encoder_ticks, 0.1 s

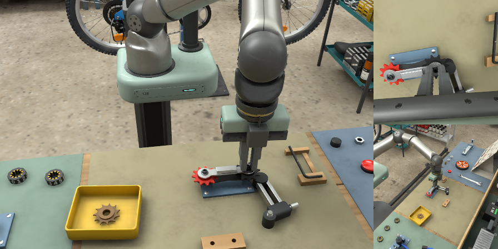R joints -49 57 -68 74 52 81 -10, 635 160 931, 0 0 -100, 9 100 0, 8. Torso joints 440. Base. Camera 1128 -21 1426, -78 10 -62, 13 99 -1
1487,2697,1273,2888,2640,2973,1938,8,440,0,0,2048

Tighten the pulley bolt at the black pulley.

1474,2728,1221,2887,2686,3002,2248,0,440,0,0,2048
